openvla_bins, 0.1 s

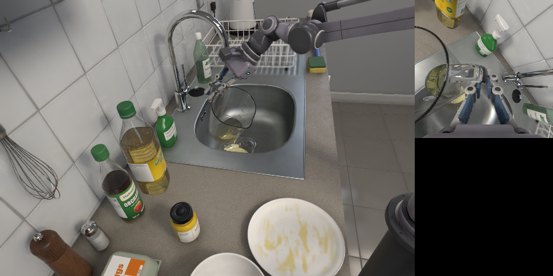R 14 -136 767, -63 59 51, -48 -81 34, 9. Camera 1479, -12 -75 -65

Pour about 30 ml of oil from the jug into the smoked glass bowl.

133 124 136 137 134 136 0
